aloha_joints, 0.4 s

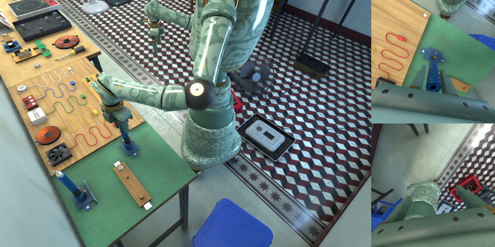R joints 4 -3 -4 108 51 -141 57, 355 -208 873, 0 0 -100, 0 -100 0, 110. L joints 11 62 -14 97 96 -107 -75, 374 475 944, 0 0 -100, -85 53 0, 34. Torso joints 444. Base. Camera 88 982 1625, 5 -62 -78, -100 -8 0
[0.189, 1.076, -0.250, 1.686, 1.670, -1.869, -1.311, 0.31, 0.072, -0.057, -0.062, 1.886, 0.893, -2.458, 0.996, 1.00, 0.444, 0.000, 0.000, 0.000]

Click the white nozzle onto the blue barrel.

[0.214, 1.143, -0.242, 1.739, 1.769, -1.925, -1.251, 0.31, 0.071, -0.056, -0.063, 1.884, 0.893, -2.455, 0.996, 1.00, 0.444, 0.000, 0.000, 0.000]
